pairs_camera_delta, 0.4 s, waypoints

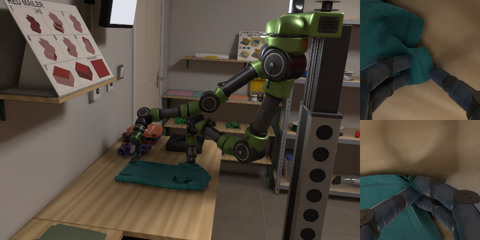R -233 205 1690, -12 99 9, 32 -5 95, 0, tips 0 -10 144, 12 1 146, -12 2 145. L 50 208 1732, -4 96 26, -25 -26 93, 22, tips 0 20 145, 12 -18 146, -12 -19 146. Base. Camera 678, 4 -96 -27

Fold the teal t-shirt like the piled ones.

R: thumb thumb_x=+0 thumb_y=+20 thumb_z=-10 index index_x=+0 index_y=-17 index_z=-9 middle middle_x=+0 middle_y=-14 middle_z=-8 | L: position x=+0 y=+4 z=+1 rotation rx=+0.1 ry=+0.0 rz=+0.0 grip=+1 thumb thumb_x=+0 thumb_y=+0 thumb_z=+0 index index_x=+0 index_y=+0 index_z=+1 middle middle_x=+0 middle_y=+1 middle_z=+0 | base forward=+0 left=+0 turn_left=+0.0
